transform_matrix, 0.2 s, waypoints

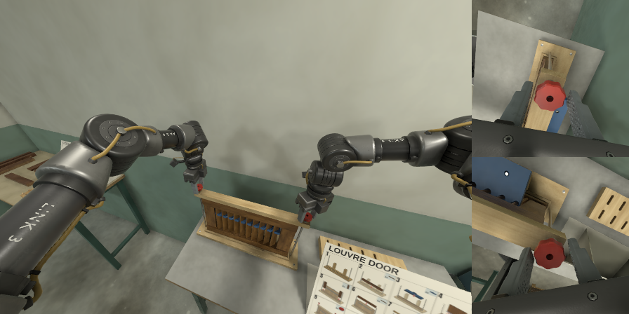R 465 -309 327, 0 0 -100, 20 -98 0, 46. L 660 103 328, 0 0 -100, 93 -37 0, 46. Base. Camera 138 -10 836, 82 -9 -56, -11 -99 0
right matrix: 0.979 0.203 0.000 0.465 0.203 -0.979 0.002 -0.309 0.000 -0.002 -1.000 0.327; gripper: 0.046
left matrix: 0.368 0.930 0.003 0.660 0.930 -0.368 0.002 0.103 0.002 0.002 -1.000 0.328; gripper: 0.046
base: 0.000 0.000 0.000

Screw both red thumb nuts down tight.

right matrix: 0.722 0.691 -0.001 0.466 0.691 -0.722 0.001 -0.309 0.000 -0.002 -1.000 0.326
left matrix: -0.181 0.984 0.001 0.661 0.984 0.181 0.003 0.103 0.003 0.002 -1.000 0.328
